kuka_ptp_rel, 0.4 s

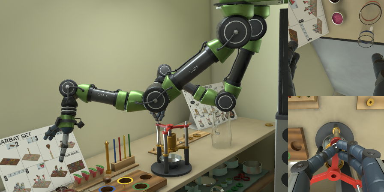R joints -10 14 106 37 -100 126, 538 -77 258, 0 -1 -100, -23 -97 0, 1, tips 0 -9 145, 12 9 147, -12 10 147. L joints 20 45 58 -27 -101 -46, 728 506 275, 47 14 -87, -80 49 -35, 126, tips 0 75 145, 12 -74 147, -12 -74 147. Torso joints 752. Base. Camera -213 1584 744, 44 -88 -20, -90 -43 -5

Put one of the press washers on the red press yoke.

R: PTP_REL {A1 -0.05, A2 -0.68, A3 -0.88, A4 -0.17, A5 1.28, A6 -0.91}
R: GRIP(0.0)
R: SET_thumb({thumb_x 0.0, thumb_y -8.9, thumb_z 5.5})
R: SET_index({index_x 0.0, index_y 6.9, index_z 3.9})
R: SET_middle({middle_x 0.0, middle_y 8.0, middle_z 4.0})
